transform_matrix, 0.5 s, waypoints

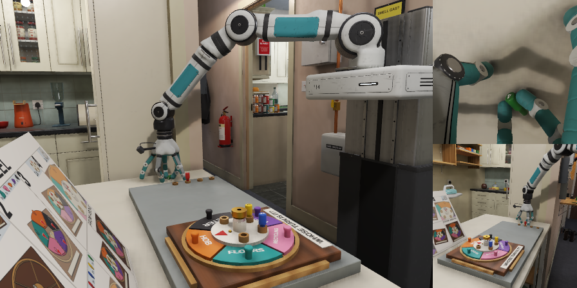R 567 -415 17, 0 0 -100, -69 -72 0, 37, tips 0 -34 147, 93 -30 143, 13 17 146, -14 19 147, -98 -32 141. Base. Camera 827 670 319, -39 -90 -16, -92 40 -3
matrix: 0.723 -0.691 -0.003 0.567 -0.691 -0.723 0.000 -0.415 -0.002 0.002 -1.000 0.017; gripper: 0.037; thumb: 0.000 -0.034 0.147; index: 0.093 -0.030 0.143; middle: 0.013 0.017 0.146; ring: -0.014 0.019 0.147; little: -0.098 -0.032 0.141
base: 0.000 0.000 0.000

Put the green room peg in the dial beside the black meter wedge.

matrix: 0.723 -0.691 -0.003 0.567 -0.691 -0.723 0.000 -0.416 -0.002 0.002 -1.000 0.019; gripper: 0.034; thumb: 0.000 -0.034 0.146; index: 0.093 -0.030 0.142; middle: 0.010 0.018 0.145; ring: -0.010 0.018 0.146; little: -0.100 -0.032 0.140
